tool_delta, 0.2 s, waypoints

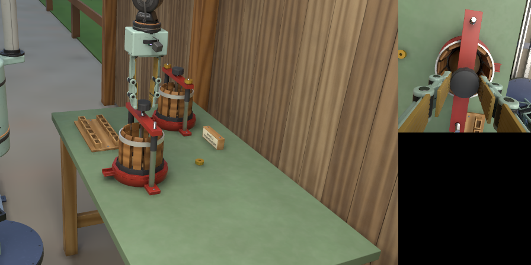R -137 548 1470, 0 100 0, -89 0 -45, 49. Base. Camera 832, 4 40 91, 100 -9 0

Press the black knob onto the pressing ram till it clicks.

R500500505500500500491 B500500500
